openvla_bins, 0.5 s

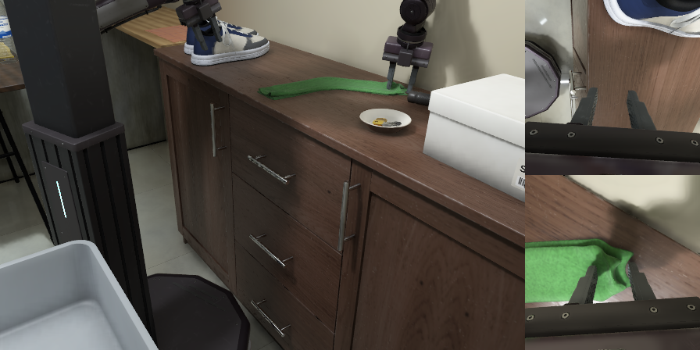R 360 -234 1213, -1 76 65, 93 25 -28, 41. L -146 -378 1312, 28 73 62, 78 -56 30, 40. Base. Camera 1256, 0 -88 -48

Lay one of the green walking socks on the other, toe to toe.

119 127 132 128 128 128 3 128 128 128 128 128 128 92 128 128 128
